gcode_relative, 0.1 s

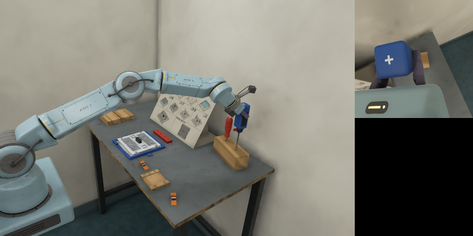R 876 -204 1052, 74 -18 -65, -25 -97 -1, 41. Base. Camera 71 -796 1481, 55 72 -43, 81 -59 4

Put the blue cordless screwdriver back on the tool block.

G91 G1 X0.2 Y-0.1 Z-3.0 A0.0 B0.0 C0.0 S32.0
